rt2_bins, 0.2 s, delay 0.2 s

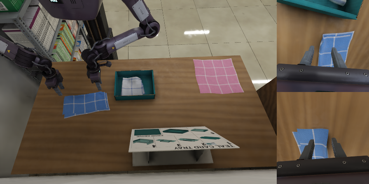R 365 -134 80, 24 6 -97, -94 -25 -24, 44. L 304 93 80, 23 6 -97, 94 25 24, 44. Base. Camera 742 401 871, -46 -7 -88, -11 99 -2

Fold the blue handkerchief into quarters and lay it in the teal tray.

0 141 139 127 125 131 156 141 123 121 128 122 128 154 141 128 128 128
